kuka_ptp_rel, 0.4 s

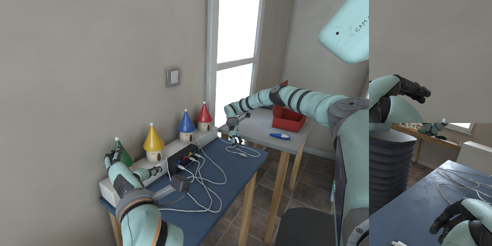R joints 83 69 -115 48 -58 115 42, 440 -442 46, -48 3 -88, 6 100 0, 13, tips 14 21 90, 14 57 91, 5 37 62. L joints 19 45 2 139 49 -47 96, 477 169 301, 44 -87 -22, -86 -33 -40, 81, tips 13 10 103, 18 -89 104, 3 -89 105. Torso joints 209. Base. Camera 191 399 533, 53 -76 -39, -83 -56 -3

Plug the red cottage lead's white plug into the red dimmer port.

R: PTP_REL {A1 -2.26, A2 0.41, A3 0.89, A4 2.13, A5 1.53, A6 -3.97, A7 1.35}
R: GRIP(13.4)
